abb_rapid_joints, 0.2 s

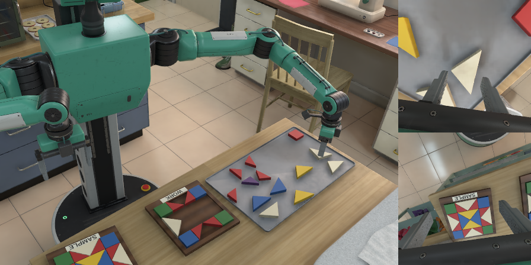R joints 105 56 -86 126 -74 98 -109, 443 -233 1042, 0 0 -100, 0 100 0, 110. L joints 81 77 -94 73 92 -77 34, 543 681 826, 0 0 -100, -61 79 0, 55. Torso joints 573. Base. Camera 1350 -375 1853, -67 41 -62, 50 86 4
T_ROB_R: MoveAbsJ [104.8,56.4,-86.4,125.6,-74.1,98.0,-109.4], vmax, fine, tool0;
T_ROB_R: g_MoveTo 110.0;
T_ROB_L: MoveAbsJ [81.4,76.7,-93.9,72.6,91.9,-77.3,33.7], vmax, fine, tool0;
T_ROB_L: g_MoveTo 54.6;
Set_torso [572.7];
Set_base [0.0,0.0,0.0];

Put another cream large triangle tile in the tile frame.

T_ROB_L: MoveAbsJ [81.3,76.6,-93.9,72.8,91.9,-77.3,34.0], vmax, fine, tool0;
